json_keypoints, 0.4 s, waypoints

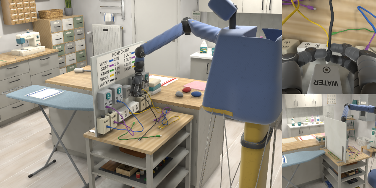R 862 -242 238, 12 0 -99, -4 100 0, 6, tips 0 -16 158, 15 11 161, -15 14 160. Base. Camera -516 1993 1134, 49 -81 -32, -86 -51 -2
{"arm": {"points": [847.5, -242.3, 356.7, 862.7, -254.9, 237.6, 861.8, -229.0, 237.6], "thumb": [0.0, -16.1, 158.2], "index": [15.2, 10.9, 161.2], "middle": [-15.2, 13.8, 160.0]}, "base": [0.0, 0.0, 0.000]}

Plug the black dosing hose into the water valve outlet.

{"arm": {"points": [862.4, -242.7, 346.3, 878.4, -252.2, 227.4, 877.7, -232.2, 227.4], "thumb": [0.0, -7.2, 153.3], "index": [15.2, 1.2, 155.5], "middle": [-15.2, 6.3, 156.5]}}
